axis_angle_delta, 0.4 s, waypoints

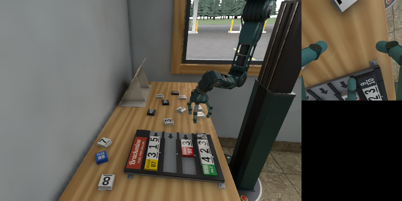R 326 182 66, -5 8 -100, -63 77 9, 97, tips 0 -57 152, 49 28 153, -49 28 152. Base. Camera 484 976 573, 12 -88 -47, -99 -13 -1

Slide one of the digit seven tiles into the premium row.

position: -3.0 -9.7 -1.3; rotation: -0.65 -0.39 0.65 6.4; gripper: 9.7; thumb: 0.0 0.0 0.0; index: 0.0 0.0 0.0; middle: 0.0 0.0 0.0
base: 0.0 0.0 0.0
